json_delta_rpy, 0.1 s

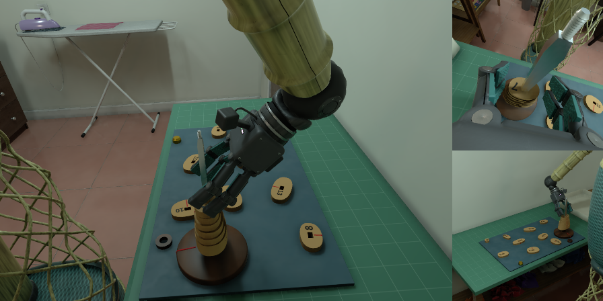R 638 -245 178, -71 3 -70, 4 100 0, 73. Camera 653 -638 498, 5 84 -54, 99 -9 -5

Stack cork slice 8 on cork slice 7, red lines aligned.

{"arm": {"position": {"x": 17.3, "y": 0.6, "z": 12.1}, "rotation": {"roll": 0.0, "pitch": 0.0, "yaw": 2.0}}}
